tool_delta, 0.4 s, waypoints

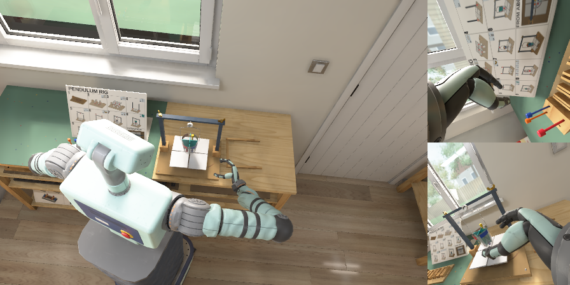R 115 1244 654, -88 26 39, 38 -10 92, 60, tips 13 3 105, 20 76 105, 5 75 105. L -491 1296 854, -76 63 14, -17 2 -98, 13, tips 12 -21 105, 13 -58 105, 5 -37 62. Base. Camera 1486, 6 84 54, 100 -7 0

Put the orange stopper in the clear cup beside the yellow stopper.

R500500500500500500499m500500500 L458509604461498467501t500500500i499501500m500500500 B500500500
